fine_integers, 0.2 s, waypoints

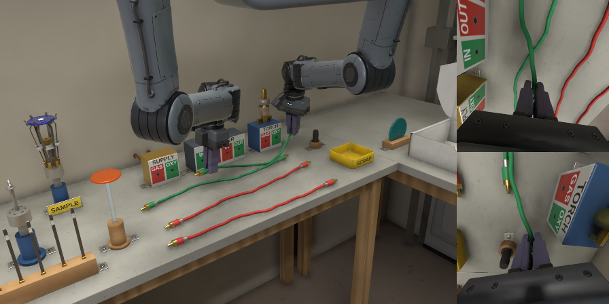R 507 -272 845, 13 -4 -99, 83 55 8, 9. L 357 71 847, 0 11 -99, -96 -29 -3, 9. Base. Camera -631 362 1349, 86 -30 -41, -35 -93 -6
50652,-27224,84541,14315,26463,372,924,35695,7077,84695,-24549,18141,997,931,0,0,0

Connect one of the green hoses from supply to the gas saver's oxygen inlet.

47218,-23433,85784,12208,27478,781,0,34844,7907,85933,-22251,20581,541,0,-22,-4,1
